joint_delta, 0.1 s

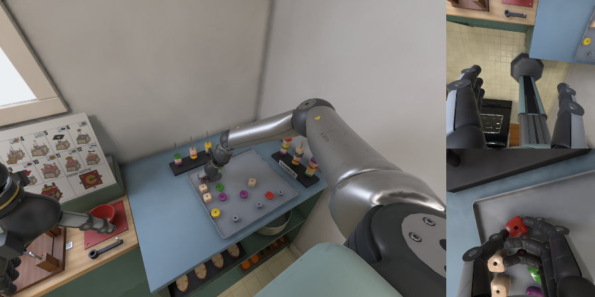R joints 85 42 -122 79 -34 -4 -133, 653 -291 17, 34 13 -93, -12 -98 -18, 0, tips 0 -30 146, 23 13 147, 0 -15 123, -23 -20 110. L joints 138 34 -112 130 -69 34 -85, 389 133 365, 0 0 -100, 0 -100 0, 126, tips 0 76 145, 23 -74 147, 0 -74 147, -23 -74 147. Torso joints 843. Base. Head -32 42. Camera 126 -44 727, 63 -39 -67, -53 -85 0

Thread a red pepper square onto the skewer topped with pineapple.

R506503500506493501501500t500503499i500501501m500500500r500500500 B500500500
